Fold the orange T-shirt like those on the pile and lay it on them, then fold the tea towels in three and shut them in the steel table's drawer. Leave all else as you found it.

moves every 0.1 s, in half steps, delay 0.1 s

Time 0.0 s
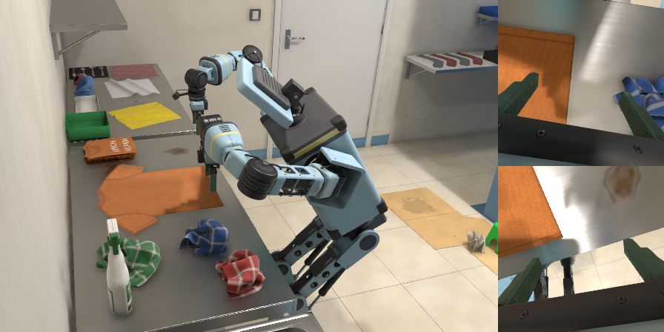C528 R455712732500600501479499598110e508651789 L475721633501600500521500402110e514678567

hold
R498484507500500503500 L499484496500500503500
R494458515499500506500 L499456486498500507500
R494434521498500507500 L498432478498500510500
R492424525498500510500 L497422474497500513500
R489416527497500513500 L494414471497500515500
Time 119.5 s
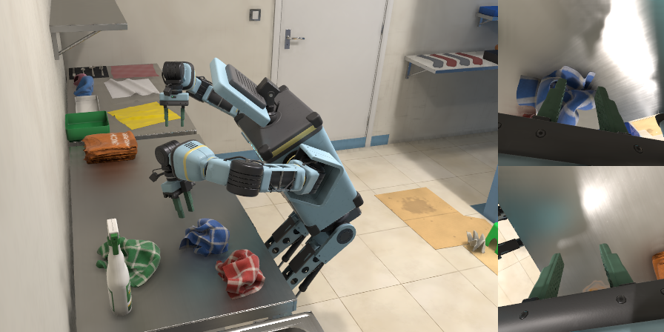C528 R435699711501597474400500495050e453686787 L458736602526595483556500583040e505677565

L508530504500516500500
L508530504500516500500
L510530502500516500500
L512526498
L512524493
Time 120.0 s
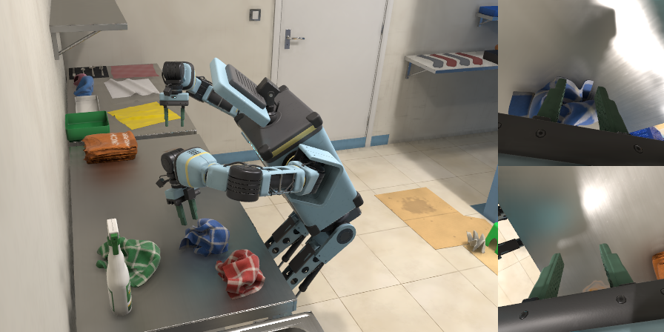C528 R435699711501597474400500495050e453686787 L461744603523595479566500575040e505680563

L512522490
L512522490
L508514494
hold
hold
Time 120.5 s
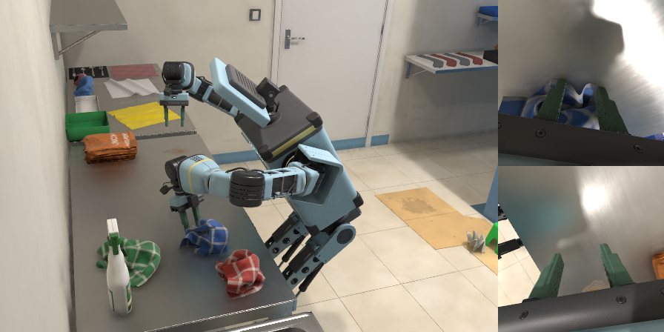C528 R435699711501597474400500495050e453686787 L463748601523595479566500575040e506682561

L500498500500500500490
hold
L500500500
hold
L500500500500500500490
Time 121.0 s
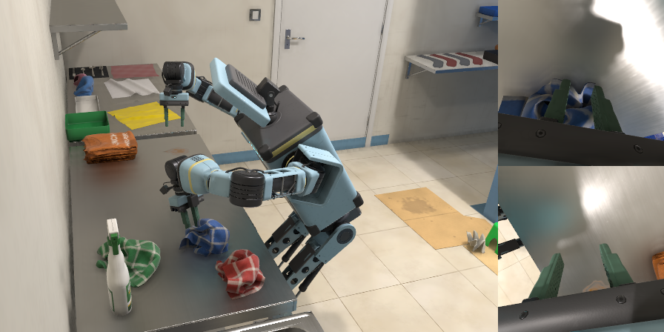C528 R435699711501597474400500495050e453686787 L463748601523595479566500575030e506682561

hold
L500500500500500500490
hold
L500500500500500500495
L500500500500500500495
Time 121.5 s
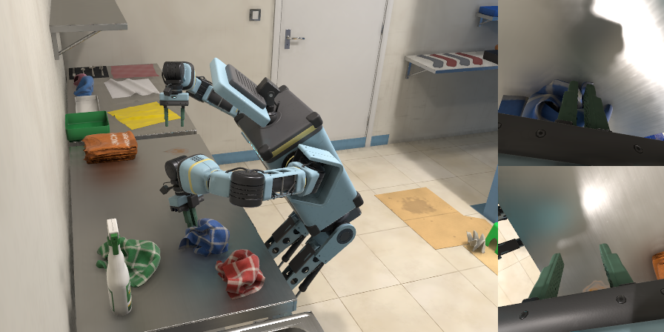C528 R435699711501597474400500495050e453686787 L463748601523595479566500575003e506682561

hold
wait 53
L495480512503504503500e501486504
L487460526508508506500e502474509
L485450533509510508500
L487450531509510508500
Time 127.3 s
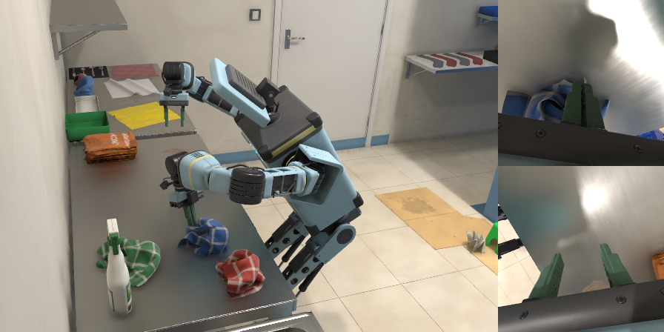C528 R435699711501597474400500495050e453687787 L462742604519596482569500572003e506678562

L486450530509508508500
L486450530509508508500
L487442531512510511500
L490436532516512513500
L490434532519512513500
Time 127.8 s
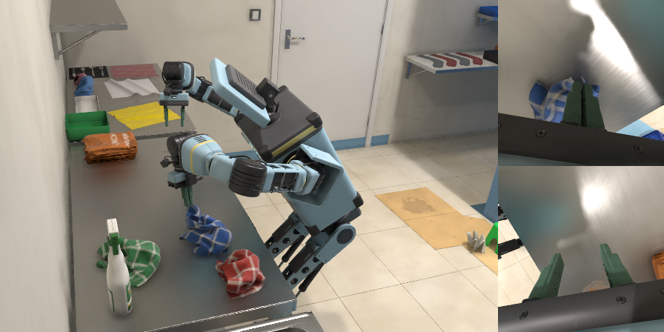C528 R435699711501597474400500495050e453687787 L458727613509599490575500566003e508673564

L490434532520510512500
L490434532520510512500e513480500
L491434533519512513500e513476503
L491432533519512513500
L491432533519512513500
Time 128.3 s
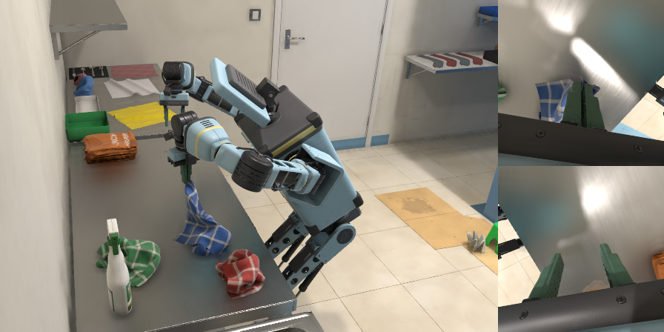C528 R435699711501597474400500495050e453686787 L455709622496600508582498557003e510668564

L490432532519512513500
L491432533519512513500
L491432533519510513500
L491430533520510512500
L492430525522510511500
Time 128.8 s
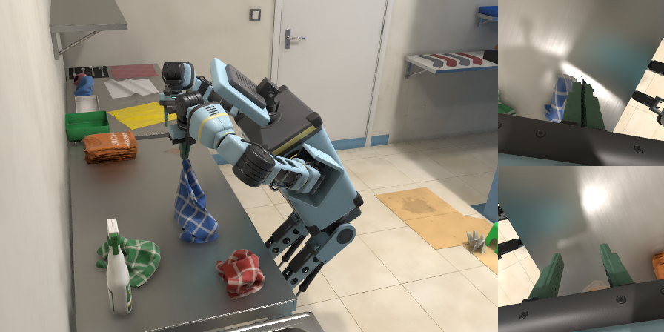C528 R435699711501597474400500495050e453686787 L452690631486595526588500548003e510665566

L494430518522508511500e507488502
L495430512520506509500e508486504
L497428513520506509500
L496430514522506508500
L496430514523506509500
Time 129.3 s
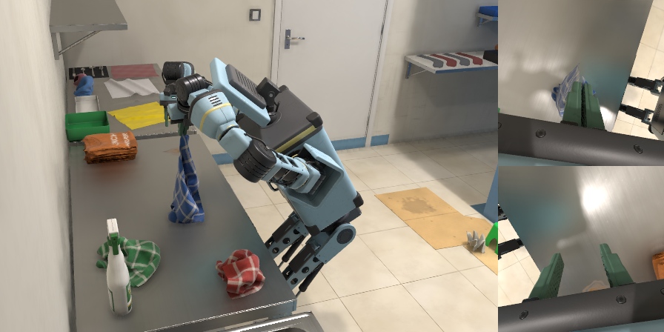C528 R435699711501597474400500495050e453687787 L451669636480585548591499541003e511663567

L496430514522506511500
L497428513520506509500
L497428513522508508500
L497430513522508508500
L496430511520506509500e497484515
